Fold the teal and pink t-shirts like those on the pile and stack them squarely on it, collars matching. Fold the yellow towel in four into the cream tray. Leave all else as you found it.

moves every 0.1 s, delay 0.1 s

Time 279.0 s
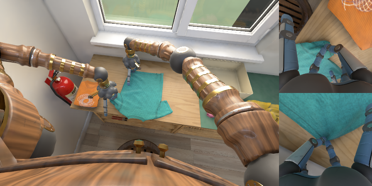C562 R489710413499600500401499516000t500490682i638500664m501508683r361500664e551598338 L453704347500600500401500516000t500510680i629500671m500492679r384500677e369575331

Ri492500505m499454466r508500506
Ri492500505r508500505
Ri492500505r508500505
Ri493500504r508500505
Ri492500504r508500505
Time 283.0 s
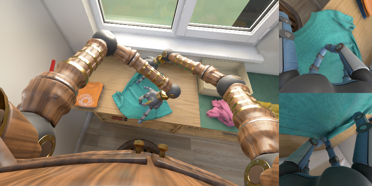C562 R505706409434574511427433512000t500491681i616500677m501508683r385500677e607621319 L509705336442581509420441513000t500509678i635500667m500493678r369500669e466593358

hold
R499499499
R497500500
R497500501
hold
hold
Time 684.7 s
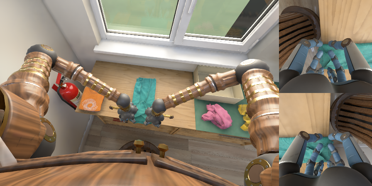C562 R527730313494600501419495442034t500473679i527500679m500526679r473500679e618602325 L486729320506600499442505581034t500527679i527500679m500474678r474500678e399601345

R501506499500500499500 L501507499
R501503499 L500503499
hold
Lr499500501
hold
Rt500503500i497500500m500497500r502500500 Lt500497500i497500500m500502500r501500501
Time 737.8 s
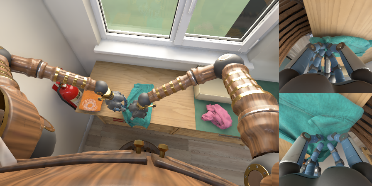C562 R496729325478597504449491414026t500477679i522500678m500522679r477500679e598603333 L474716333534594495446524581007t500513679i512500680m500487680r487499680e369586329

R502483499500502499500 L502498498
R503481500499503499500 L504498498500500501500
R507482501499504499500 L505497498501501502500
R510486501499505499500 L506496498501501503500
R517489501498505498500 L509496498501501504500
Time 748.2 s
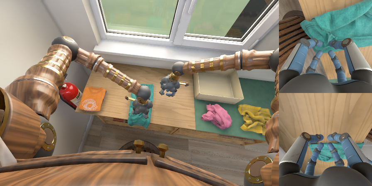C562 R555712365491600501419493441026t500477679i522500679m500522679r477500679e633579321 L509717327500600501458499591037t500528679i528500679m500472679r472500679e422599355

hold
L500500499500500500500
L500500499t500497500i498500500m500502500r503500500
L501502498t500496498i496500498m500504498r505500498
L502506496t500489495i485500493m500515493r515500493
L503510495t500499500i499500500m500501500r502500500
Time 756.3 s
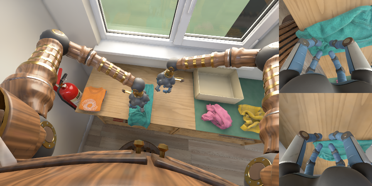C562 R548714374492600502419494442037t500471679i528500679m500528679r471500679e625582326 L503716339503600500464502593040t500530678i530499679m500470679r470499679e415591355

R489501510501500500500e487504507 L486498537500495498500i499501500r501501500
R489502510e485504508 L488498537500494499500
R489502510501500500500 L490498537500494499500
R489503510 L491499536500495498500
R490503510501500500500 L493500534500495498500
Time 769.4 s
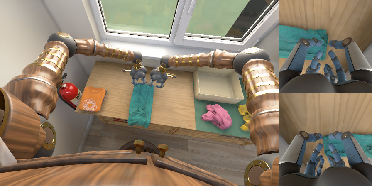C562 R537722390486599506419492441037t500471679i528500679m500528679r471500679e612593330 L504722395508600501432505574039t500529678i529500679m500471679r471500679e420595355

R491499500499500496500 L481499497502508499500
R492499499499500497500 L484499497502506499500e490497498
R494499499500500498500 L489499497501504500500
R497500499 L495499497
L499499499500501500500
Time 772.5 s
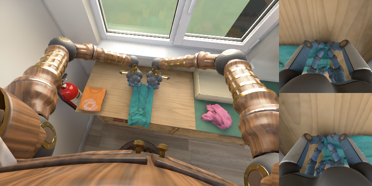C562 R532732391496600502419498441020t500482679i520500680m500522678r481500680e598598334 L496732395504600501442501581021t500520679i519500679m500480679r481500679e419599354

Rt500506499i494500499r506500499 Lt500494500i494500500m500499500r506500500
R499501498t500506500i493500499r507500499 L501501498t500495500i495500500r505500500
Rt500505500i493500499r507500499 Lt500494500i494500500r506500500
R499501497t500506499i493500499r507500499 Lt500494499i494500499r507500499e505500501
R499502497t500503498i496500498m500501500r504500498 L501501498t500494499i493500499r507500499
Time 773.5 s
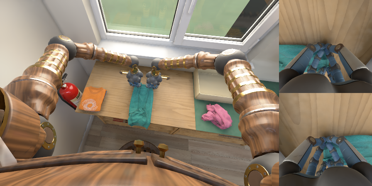C562 R532732391497600503419499442006t500491679i514502680m500516675r488502680e597598334 L496732394504600502442501581010t500510680i511498680m499481678r491499681e420598354

Lt500472480i459502469m501536475r540501467
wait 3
R500498499 L500499500501500500500
R501495501502500501500 L500496502501500499500
R502492504503500502500 L501492506502500498500
R502490506503500502500 L502490508503500497500
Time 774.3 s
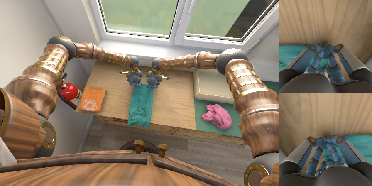C562 R532730391495600505419499441005t500491679i514503680m500516675r488502680e599597334 L496730396506600503442501582008t500509679i510498680m499482678r491499681e418597354

R503491509504500501500 L503491510503500497500
R503493511504500500500 L503493512503499498500
R503495512503500500500 L502495514503499499500
R503496513503500500500 L503496515503500500500e510499503
R504497514503500500500 L503497516503500500500
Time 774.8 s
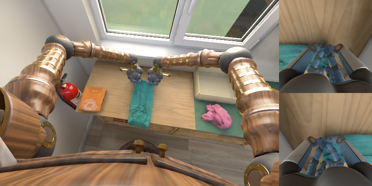C562 R533727398495599511419502441005t500491679i514503680m500516675r488502680e601595334 L498727404509599508442498581008t500509679i510498680m499482678r491499681e418596354

R505497515503501500500e493501502 L504497516503500499500
R504498515503501500500 L503497515503500499500
R503498515503500499500 L503498515504500500500
R504499514503500499500 L502499515504500500500
R504500514503500500500 L503499514503500499500
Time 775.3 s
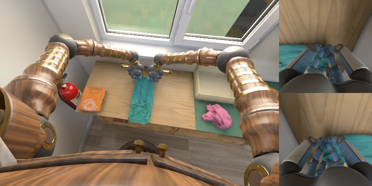C562 R536727408496599516419506442005t500491679i514503680m500516675r488502680e598596335 L499726413509599514442494581008t500509679i510498680m499482678r491499681e422597355

R504500513503500500500 L503499513503500499500
R504500511503500499500 L504500511503500500500
R502499509 L503500509
R502499506502500500500 L502500506502500500500e510503501
R501499502 L501500503e508502501
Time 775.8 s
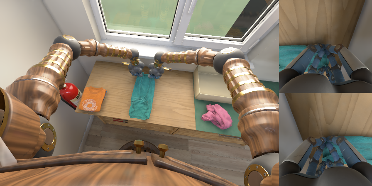C562 R537727414496598519419508442005t500491679i514503680m500516675r488503680e596597335 L501727419510598517442492581008t500509679i510498680m499482678r491499681e424598355

R501499500
hold
hold
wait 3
R500494497500499500500e497497502 L500493497
R500488494500498500500 L500487495499501500500
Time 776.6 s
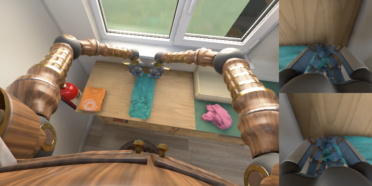C562 R537727414496598520419508442005t500491679i514503680m500516675r488503680e596596335 L501727420510598518442491581008t500509679i510498680m499482678r491499681e424597355

R499481493500498500500 L499481493499503499500
R499479490499497501500 L499478491499504499500
R498476488499494501500 L498476489500506500500
R499475485499492500500e513483500 L498475486500508500500e490483502
R498474483500490500500e512481500 L497475484499509500500e488481502
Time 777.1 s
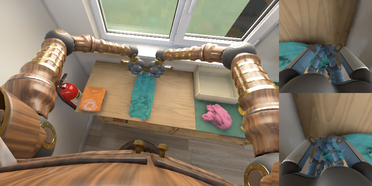C562 R536718410494598519422508437005t500491679i514503680m500516675r488503680e602590335 L501717416512598517447492584008t500509679i510498680m498482678r491499681e418591356

R497476481500489500500e513483499 L497476481499511500500
R497478479500489500500e514486497 L496478479500512500500
R497479479500488500500e511486498 L496479478500512500500
R497480477500487500500 L496480478500512500500
R497482476500487500500 L497482476501513500500
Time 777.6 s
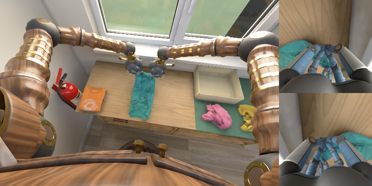C562 R534704399490598518439509421005t500491679i514503680m500516675r488503680e612576334 L498704405515598514467492594007t500509679i510498680m498482678r491499681e407578355

R497484475500486500500 L496484475501514501500
R496486473500486499500e507487498 L496486473500514501500
R496489472500486499500e506489498 L496489473500514501500
R496491472501487499500e505492498 L496492472501513501500
R496493472501488499500e505492498 L495493472501512501500t500473481
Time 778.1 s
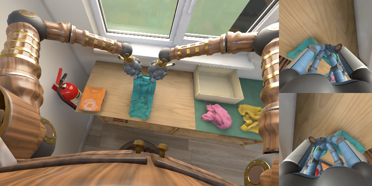C562 R532697387487598517460510409005t500491679i514503680m500516675r488503680e617570333 L496697393517598512491490599007t500509679i510498680m498482678r491499681e401572354

R496495471500488498500e501492500 L496494471501512501500
R496497469500487498500e501492500 L496496471501513501500
R495497470501487498500 L496497471501513502500
R496499470500488498500 L496500471501512502500
R496501470500489498500 L496501471501511502500e502495501
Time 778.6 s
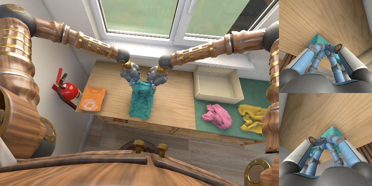C562 R529694370487598515485513402004t500491679i514503680m500515675r488503680e619564332 L494694376518598510518487598007t500509679i509498680m498482678r490499681e396566352

R495504471500489498500 L496504471501511502500
R495506471500489498500 L497506471501511502500
R495508471500489498500 L497508472500511502500
R495510471500489498500 L497510473500511502500
R496511473501488498500e489504505 L496511473501511502500
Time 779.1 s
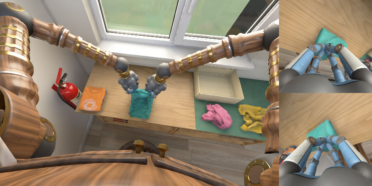C562 R527697354487598513507514401004t500491679i514503680m500515675r488503680e617565333 L491697361516598509538486591007t500508679i509498680m498482678r490499681e397566352

R497513475501488497500e489507505 L496513474502512502500
R496516476501488497500e489510505 L496516476503512502500
R497519477502488498500e490513504 L497519477503512502500
R497520478502488498500e493521501 L497520478502512502500
R498521478502488497500e498530497 L498521479503512502500
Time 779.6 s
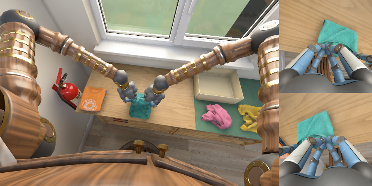C562 R525706342489598513528516405004t500491679i514503680m500515675r488503680e613570335 L489705349515598509557484581007t500508679i509498680m498482678r490499681e398572352

R497521480502488497500e496528498 L498522480503512503500e500528496
R497522481502489497500e490522501 L498522482503511503500e499531494
R497521483502490496500e491523499 L498520485503510503500e505523498
R497519486502491497500e497526495 L498519487502509503500
R498516489501492498500e496520497 L500516489502507502500e508514500
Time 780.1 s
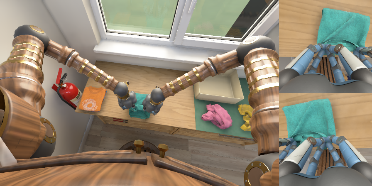C562 R523719332492599515550516415004t500491679i514503680m500515675r488503680e610588333 L488719339512599512575483564007t500508679i509498680m498482678r490499681e401586351

R500511492501494498500 L501511492501505502500e502515497
R500505495 L500505496501503501500e501508498
L500501498e501501500
hold
R501500499
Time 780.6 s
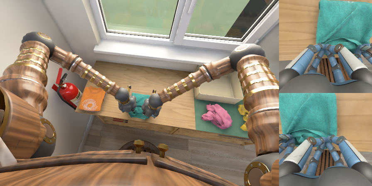C562 R522723329494599515556516419004t500491679i514503680m500515675r488503680e608591333 L488723336511599513579484559007t500508679i510498680m498482678r490500681e401591350

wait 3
R501499499 L501499499
hold
R501500499
hold
hold
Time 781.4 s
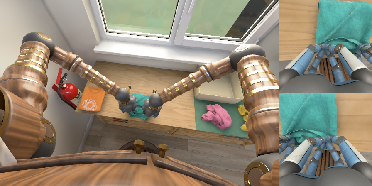C562 R523723329493599515556516419004t500491679i514503680m500515675r488503680e608591333 L488723336511599513579484559007t500508679i510498680m498482678r490500681e401591350

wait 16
R500503499500499500500 L501503499500501500500
R500506498 L500506498
R501507498500499500500 L500508498500501500500
R501506498 L500507498
R500504498 L500503498501501500500
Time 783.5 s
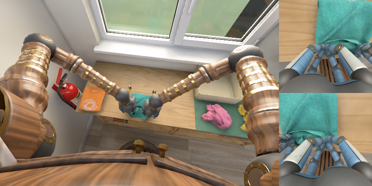C562 R523726329493599515557516420004t500491679i514503680m500515675r488503680e607592333 L488726336511599512580484558007t500508679i510498680m498482678r490500681e401592350

hold
hold
R501499499
hold
Rt500525482 L501500499i461502469
R500500499t500517487i469497478m500479486r530497478 L501501499t500482486i470502477m502527481r530500477
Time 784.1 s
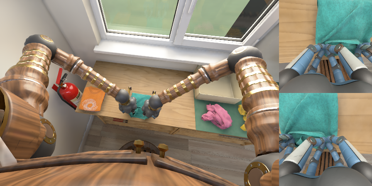C562 R523727329493599515557516420004t500491679i514503680m500515675r488503680e607593333 L488727336511598513580483557007t500508679i510498680m498482678r490500681e401593350

R500501499t500497496i492497491m500497497r506497491 L500501499t500502495i495502491m502508493r506501490
R500502499t500482501i513498498m500513503r485497498 L500501499t500518500i521502501m502490500r480500500e499504498
R501502499t500478501i518499500m500518505r480498500 L500502499t500518501i524501501m502485502r479499499e496507496
Rt500481502i519500502m500519506r479499502 Lt500517502i522500502m501482504r477499501e497505497
Rt500492500i510500501m500509502r490500502 Li509500500m500492502r490500500
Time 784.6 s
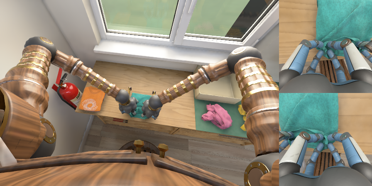C562 R523728329493599515557516420041t500469679i530500678m500530678r470500678e607593333 L488728336511599513580483557039t500528678i530500679m500470678r471500678e400595348

Rt500499500i502500501m500502501
Ri501500500r499500500 Lm500501500r501500501
Rt500504499i495500498m500493498r505500498
R500500498t500508497i489500496m500488495r511500496 Li499500500
Rt500508497i489500496m500488495r511500496
Rt500504499i494500498m500495498r505500498
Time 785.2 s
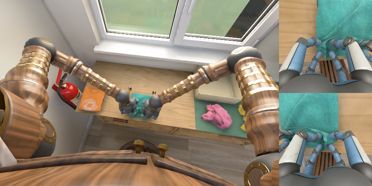C562 R523728329493599515557516420035t500472677i528500677m500526677r472500677e607593333 L488728336511598513580483557044t500532679i532500678m500468679r468500679e400595348

R500500497499500500500t500500501i500500501m500500501r500500501e501501499 L500500497498500501500e500502499
R500500494496499500500t500498501i503500502m500503502r497500502e503504497 L500500494496500502500e500503499
R499500491494499500500t500498501i503500502m500503502r497500502e504505496 L500500491495500502500e503500502
R499500489493500500500i503500501r497500501e503505497 L499500488494500502500e507496505
R499500487494500500500t500499501i502500501m500503501r497500501e501503498 L499500486493500502500e507495505
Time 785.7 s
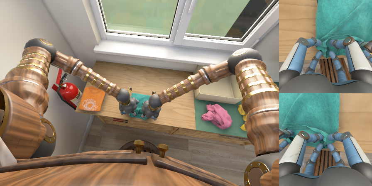C562 R522728326493599510558512419030t500474677i525500677m500523677r475500677e609595332 L487728334509599508581488558044t500532679i532500678m500468679r469500679e400596348

R498499485495500500500i502500501e499501500 L498499485494500502500
R498496489496500501500t500499501m500502501r498500501e501498500 L498495489496501501500
R500492494 L498492494
R502487498500500501500 L499487498499500499500
R503483499500500501500 L499483500
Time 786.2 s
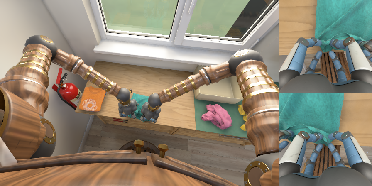C562 R521726321493600501558505419034t500472679i527500678m500526678r472500678e610594331 L486726328507600499581495558044t500532679i532500678m500468679r469500679e401592350

R503482500t500498500i503500501m500504501r499500501 L499482500500500499500
R503484500t500496500i504500501m500505501r497500501 L498484500
R503486501i504500501 L498486502
R504488503 L499488504
R504491503i501500500 L500491504
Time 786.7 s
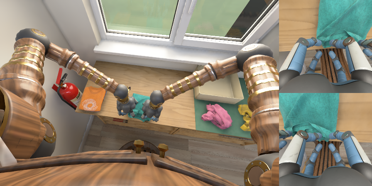C562 R523718321492600501558506419042t500469679i531500679m500530679r469500679e613588332 L485718329509600499581493558044t500532679i532500678m500468679r469500679e398586350

R503493503500500501500 L500493503
R502496501 L500496501
R501498500 L500498499
hold
hold
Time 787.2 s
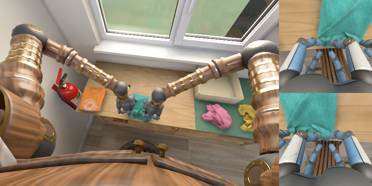C562 R524715323491600501558506419043t500468679i531500679m500531679r469500679e615585332 L485715331509600499581494558044t500532679i532500678m500468679r469500679e398582351

hold
hold
R505499499500503500500 L504500499
R510499500500506500500 L508499499
R515499501499509501500 L512499500
R518498502499511501500 L515499500500500501500
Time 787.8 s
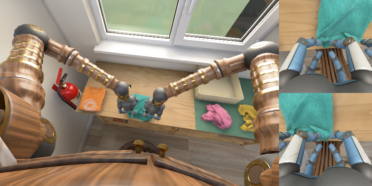C562 R528715324491600501551506414043t500468679i531500679m500531679r469500679e620585329 L488715331509600499581494558044t500532679i532500678m500468679r469500679e401583352

R520498504499513501500 L516499500
R521498505499514501500 L517499501
R520498506499515501500 L516500501501500501500e514508504
R519497507499515500500 L516500500e515508504
R518498508498516500500 L515501500500500501500
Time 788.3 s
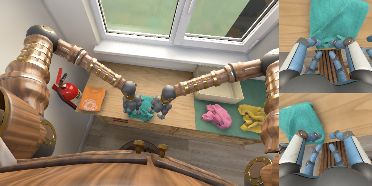C562 R537714327489599502528505404043t500468679i531500679m500531679r469500679e629586322 L495715332507600499581495558044t500532679i532500678m500468679r469500679e407585354

R518498510498516500500 L514502500500500501500
R518498511499516500500 L515504500501500501500
R517498512499516500500 L514505500501500501500
R515498512498514500500 L512506500
R512498511499512500500 L510506499500500501500
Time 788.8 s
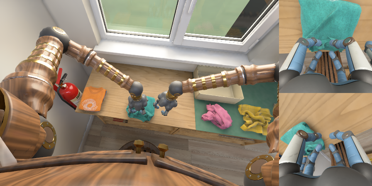C562 R548713334490599501496501400043t500468679i531500679m500531679r469500679e640586314 L504717332505600500581496558044t500532679i532500678m500468679r469500679e417590357

R509498509499510500500 L507505500
R506499507499508500500 L505503500
R503499504500504500500 L503501499
hold
hold
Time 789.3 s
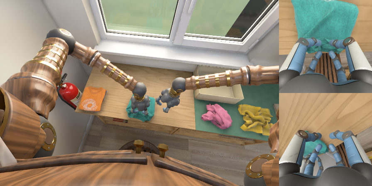C562 R551712338489599502484500401043t500468679i531500679m500531679r469500679e642586311 L507719332504600499581497558044t500532679i532500678m500468679r469500679e421591357

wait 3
R498499499 L498500499
hold
hold
R499500498
hold
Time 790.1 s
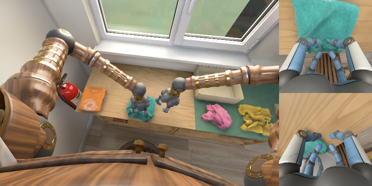C562 R551712337490599502484500401043t500468679i531500679m500531679r469500679e642586312 L506719332504600499581497558044t500532679i532500678m500468679r469500679e420591357

Lt500503500i503500500m500497500r497500500
L500501501500500501500
L502504502
L503507502501500501500
L503510502501500501500
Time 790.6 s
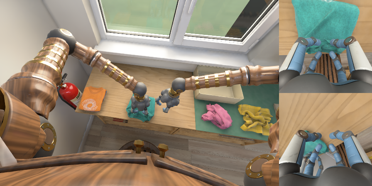C562 R550712337490599502484500401043t500468679i531500679m500531679r469500679e642586312 L507721333503600500581498558050t500535679i534500678m500465679r466500679e422592357

L502512501500500501500
L500512500500500501500
L499512499
R499499499 L500511499501500501500
L500509499
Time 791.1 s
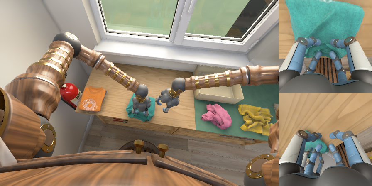C562 R550712337490599502484500401043t500468679i531500679m500531679r469500679e642586312 L508727334501600500581499558050t500535679i534500678m500465679r466500679e426597356

L500506499
L499503499500500500500
hold
hold
hold
Lt500496500i496500500m500505500r505500500
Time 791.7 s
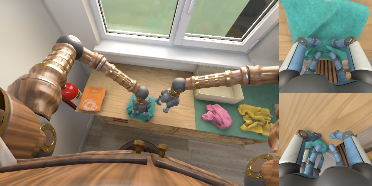C562 R550712337490599502484500401043t500468679i531500679m500531679r469500679e642586312 L508730334500600500581500558050t500535679i534500678m500465679r466500679e426598356

hold
Lt500496500i496500500m500505500r505500500
Lt500496500i496500500m500505500r506500500
Lt500496500i496500500m500505500r506500500
Lt500496500i496500500m500505500r506500500
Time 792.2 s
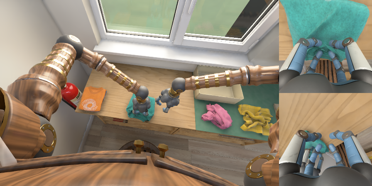C562 R550712337490599502484500401043t500468679i531500679m500531679r469500679e642586312 L508730334500600500581500558036t500528679i529500679m500472679r473500679e426598356

Lt500496500i495500500m500506499r506500499
Lt500496500i495500500m500506499r506500499
Lt500495500i495500500m500505500r506500500
Lt500495500i495500500m500504500r505500500
Lt500495500i495500500m500505500r505500500
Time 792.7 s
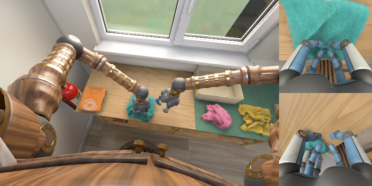C562 R550712337490599502484500401043t500468679i531500679m500531679r469500679e642586312 L508730334500600500581500558022t500521679i522500679m500480679r481500679e426598356

Lt500495500i495500500m500505500r506500500
Lt500495500i494500500m500505500r506500500
Lt500495500i494500500m500506500r506500499
Lt500495500i494500499m500506499r507500499
Lt500495500i493500499m500507499r507500499
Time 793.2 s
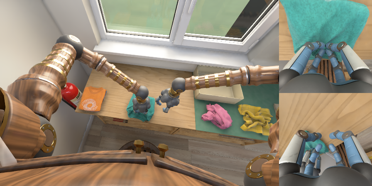C562 R550712337490599502484500401043t500468679i531500679m500531679r469500679e642586312 L508730334500600500581500558010t500515680i515500680m500485680r487500680e426598356

Lt500494499i494500499m500508499r509500500
Lt500492499i493500499m500509498r503500498
Lt500497498i492500499m500504497
Li490500500r503500496
Li490499499
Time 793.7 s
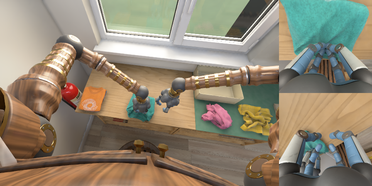C562 R550712337490599502484500401043t500468679i531500679m500531679r469500679e642586312 L508730334500600500581500558007t500512680i511501682m500486682r486500682e426598356

Lt500490496i488499492m500514493r514500493
Lt500480490i475500480m500528484r528500483
Lt500472482i463500468m500539472r540500471
Lt500472480i462501467m499541469r542501468
L500500498i462501468
hold
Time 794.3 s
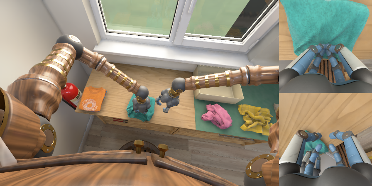C562 R550712337490599502484500401043t500468679i531500679m500531679r469500679e642586312 L508730334500600500581500558002t500510679i508499680m500488680r488498681e426598356

hold
hold
L499500498
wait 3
L499500498
hold
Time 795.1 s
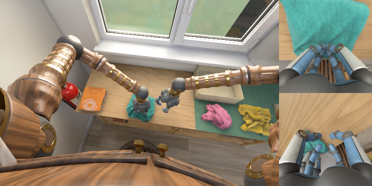C562 R550712337490599502484500401043t500468679i531500679m500531679r469500679e642586312 L508730334500600500581500558002t500510679i508499680m500488680r488498681e426598356

hold
Li462501469
hold
L499500498
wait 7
L499495499
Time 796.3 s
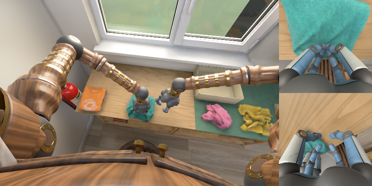C562 R550712337490599502484500401043t500468679i531500679m500531679r469500679e642586312 L508730333500600500581500558002t500510679i508499680m500489680r488498681e426598356

L499489500
L500483503
L500478505
L500477506
L500478509
